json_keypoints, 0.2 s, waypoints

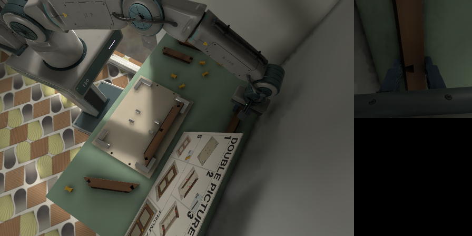R 759 74 876, 0 0 -100, -99 11 0, 33. Base. Camera 639 -255 1522, -14 30 -94, 92 40 -1
{"arm": {"points": [759.0, 73.7, 995.6, 785.4, 71.2, 875.6, 732.3, 77.2, 875.7]}, "base": [0.0, 0.0, 0.000]}

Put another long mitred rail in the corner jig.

{"arm": {"points": [725.0, 79.8, 1022.3, 735.0, 79.2, 902.3, 714.8, 81.4, 902.3]}}
